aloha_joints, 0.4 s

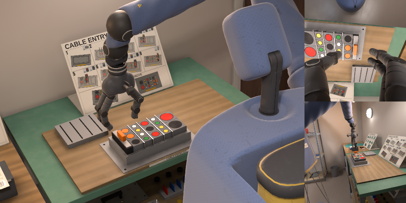R joints 123 9 -108 107 -66 26 95, 646 139 1048, 2 4 -100, -8 100 3, 78, tips 0 -51 177, 15 49 178, -15 49 179. Torso joints 617. Camera -682 598 1972, 78 -34 -53, -44 -90 -7
[2.151, 0.153, -1.884, 1.870, -1.155, 0.457, 1.656, 0.51, 0.000, -0.051, 0.177, 0.015, 0.049, 0.178, -0.015, 0.049, 0.179, 0.617]

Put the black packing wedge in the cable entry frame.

[2.244, 0.233, -1.807, 1.989, -1.194, 0.543, 1.715, 1.00, 0.000, -0.090, 0.177, 0.015, 0.086, 0.179, -0.015, 0.087, 0.179, 0.618]
